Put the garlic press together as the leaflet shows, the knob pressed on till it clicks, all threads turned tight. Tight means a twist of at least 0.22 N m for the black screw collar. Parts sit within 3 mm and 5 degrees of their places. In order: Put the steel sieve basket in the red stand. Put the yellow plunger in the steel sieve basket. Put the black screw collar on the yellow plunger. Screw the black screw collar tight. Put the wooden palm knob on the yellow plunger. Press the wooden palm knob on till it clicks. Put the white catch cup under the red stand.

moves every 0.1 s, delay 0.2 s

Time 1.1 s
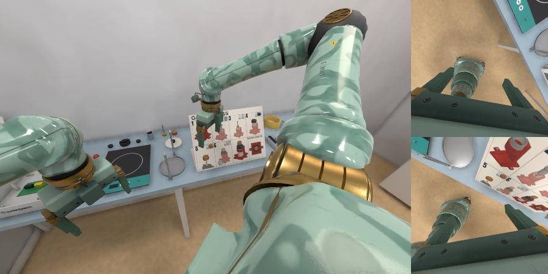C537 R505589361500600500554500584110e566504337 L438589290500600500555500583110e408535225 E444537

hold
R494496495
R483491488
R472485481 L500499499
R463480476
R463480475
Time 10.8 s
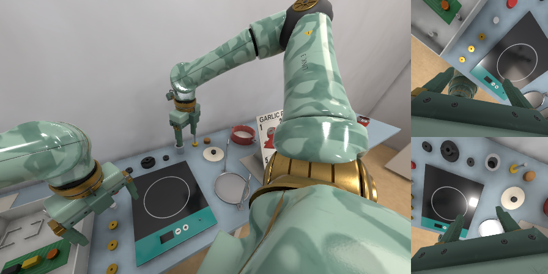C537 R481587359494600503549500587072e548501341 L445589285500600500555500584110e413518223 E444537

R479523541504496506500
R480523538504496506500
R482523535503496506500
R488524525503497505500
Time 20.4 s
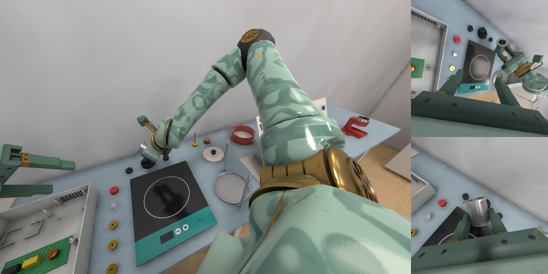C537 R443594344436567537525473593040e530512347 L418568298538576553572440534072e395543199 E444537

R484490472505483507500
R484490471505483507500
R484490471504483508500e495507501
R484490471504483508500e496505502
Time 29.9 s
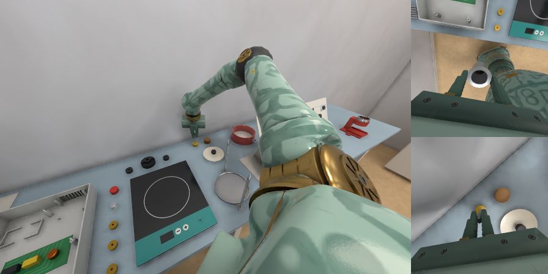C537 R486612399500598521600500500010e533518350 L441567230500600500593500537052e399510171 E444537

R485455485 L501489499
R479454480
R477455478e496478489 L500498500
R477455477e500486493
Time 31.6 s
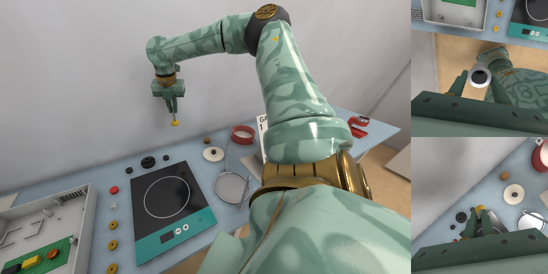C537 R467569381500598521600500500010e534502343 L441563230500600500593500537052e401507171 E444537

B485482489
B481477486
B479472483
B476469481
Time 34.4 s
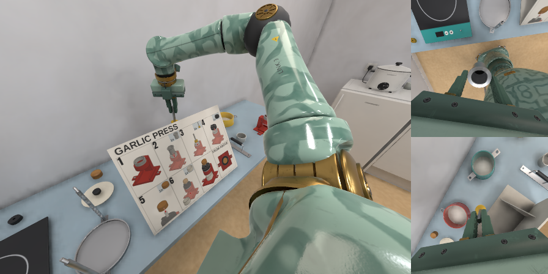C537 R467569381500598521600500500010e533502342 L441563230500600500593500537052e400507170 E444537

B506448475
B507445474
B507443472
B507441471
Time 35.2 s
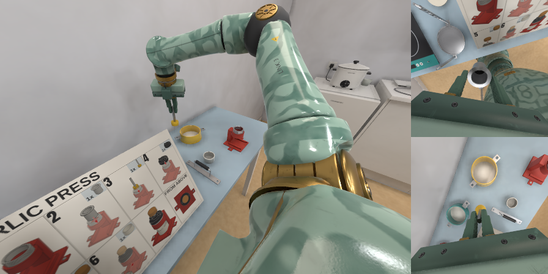C537 R467569381500598521600500500010e536502346 L441563230500600500593500537052e401507175 E444537

B508436469
B507437470
B508438470
B508439471
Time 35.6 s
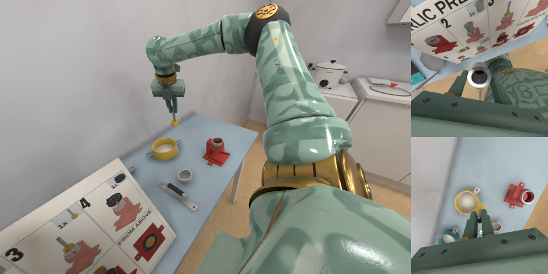C537 R467569381500598521600500500010e533502342 L441563230500600500593500537052e400507170 E444537

B507441472
B507443473
B507447474
B506450476
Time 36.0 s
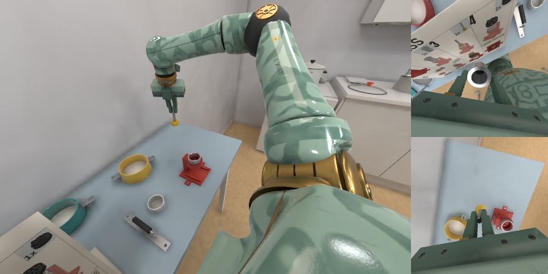C537 R467569381500598521600500500010e535502345 L441563230500600500593500537052e401507174 E444537

B506454478
B505458480
B505462481
B505466484
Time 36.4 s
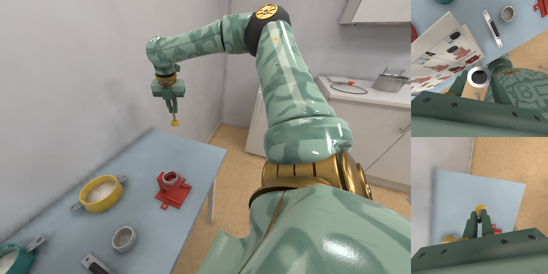C537 R467569381500598521600500500010e535502344 L441563230500600500593500537052e401507173 E444537

B504472487
B503477489
B502482491
B501488494
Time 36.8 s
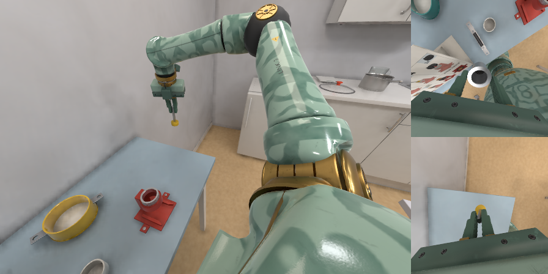C537 R467569381500598521600500500010e533502342 L441563230500600500593500537052e400507170 E444537

B501494497
hold
hold
hold
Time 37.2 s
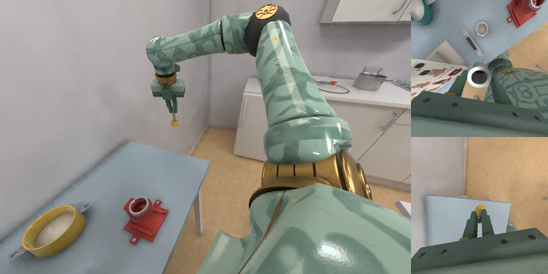C537 R467569381500598521600500500010e533502342 L441563230500600500593500537052e400507170 E444537

hold
hold
hold
L502502511500501500500
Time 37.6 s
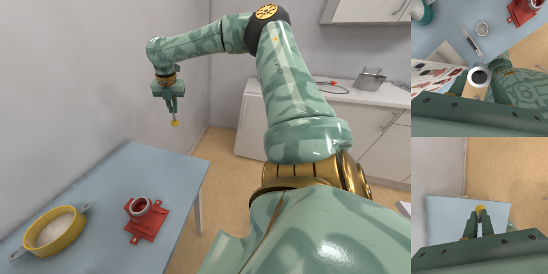C537 R467569381500598521600500500010e533502342 L441563230500600500593500537052e400507170 E444537

L505506525500503500500
L507509537500505500500
L508511544501506500500
L508512547501507500500
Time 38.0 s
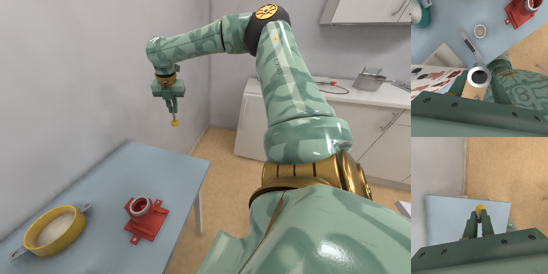C537 R467569381500598521600500500010e533502342 L442565240500600499594500533052e400507182 E444537

L508511548501507500500
L509511548501507500500e510515546
L509512548501507500500e511518543
L508512548502507500500
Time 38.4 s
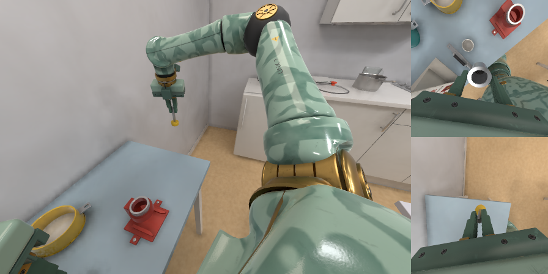C537 R467569381500598521600500500010e533502342 L445570261500600499597500523052e403512203 E444537

L508512547501507500500
L508512547501507501500
L508512547501507501500
L508512545502506500500
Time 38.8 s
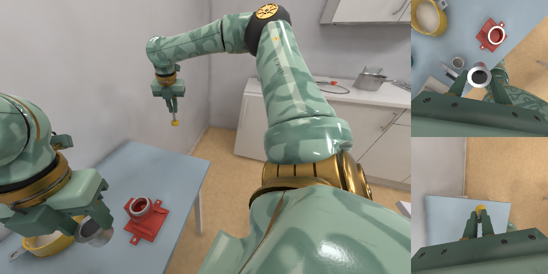C537 R467569381500598521600500500010e533501342 L449575282500600499599500513052e411519221 E444537

L507513540502505500500
L505516527501505500500
L503518515
L501515506501502501500
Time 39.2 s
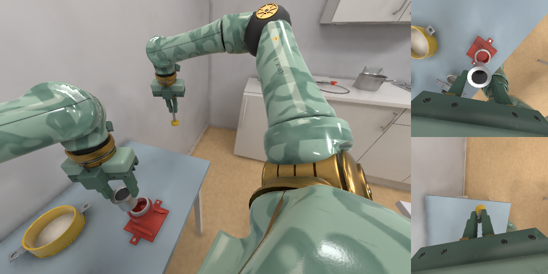C537 R467569381500598521600500500010e533501342 L451581298500600499600500505052e421527233 E444537

L500510501
L501505500501500500500
hold
hold
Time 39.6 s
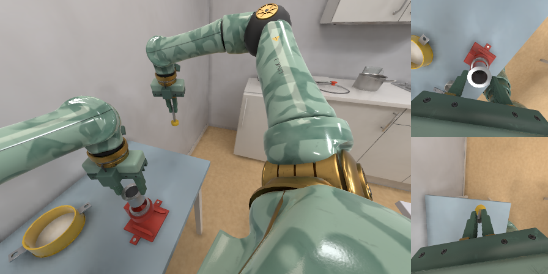C537 R467569381500598521600500500010e533501342 L451587301500600500600500503052e422530235 E444537

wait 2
L500501498
L500504497
L500508498
L501511499
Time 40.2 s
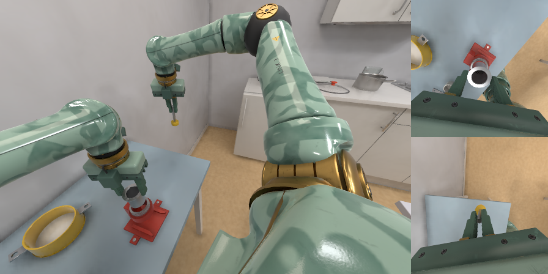C537 R467569381500598521600500500010e533502342 L451588300500600500600500503052e421531235 E444537

L501516500
L501520500
L500522499
L500520499500500500500
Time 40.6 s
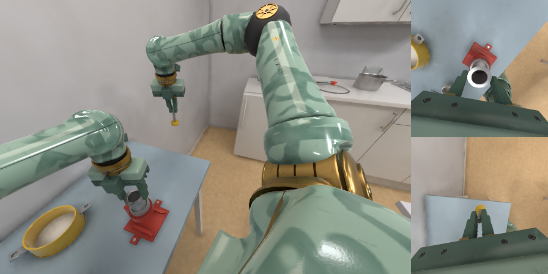C537 R467569381500598521600500500010e533502342 L451594300500600500600500503052e421535235 E444537

L501514499
L501507499
hold
hold
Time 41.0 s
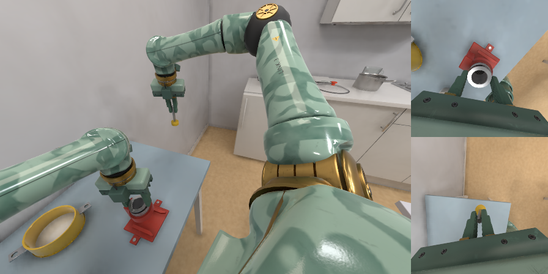C537 R467569381500598521600500500010e533502342 L452602300500600500600500503052e421540235 E444537

L500500500500500500518
hold
hold
hold
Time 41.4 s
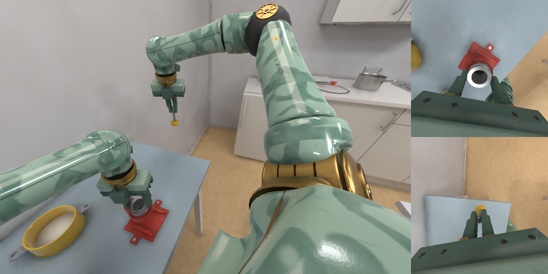C537 R467569381500598521600500500010e533502342 L452602300500600500600500503070e421540235 E444537

hold
L500498499
R500499497500499500500 L500496499
R497500486500491500500 L499487499
R493501472500482500500 L497479498
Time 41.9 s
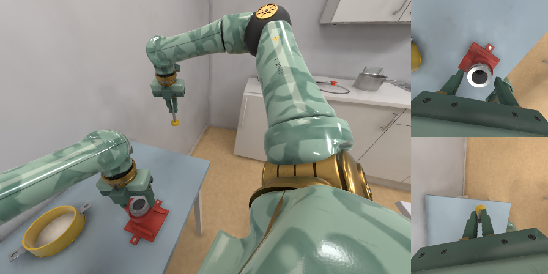C537 R467569381500598521600500500010e533501342 L451601300500600500600500503070e421539235 E444537

R491502458500473500500 L487478494
R489503450500465500500 L474482489
R486503446500461500500 L462486485
R486504445500460500500e504507504 L454489481e475500474
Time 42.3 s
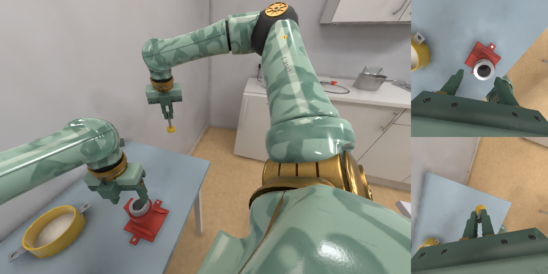C537 R463570364492598519592500539010e537501342 L445593298500600500600500503070e417534231 E444537

R487504445500460500500e500508505 L450490480
R488504445499460500500e495506504 L450491480
R488504445499460500500e489505503 L450491480
R488504444500460500500 L451491480
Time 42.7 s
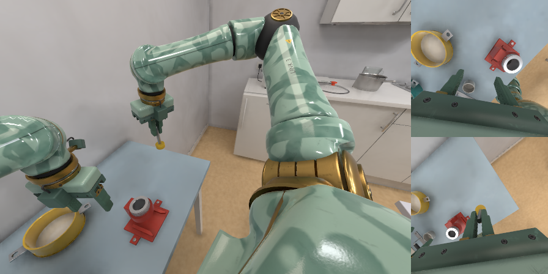C537 R457572340482598511553500585010e537504344 L424588289500600501600500503070e406534219 E444537

R488505444500460500500 L456492482
R489504444499460500500 L464493485
R490504446499461500500e473504499 L476495490
R491506450499464500500e471507499 L487497494
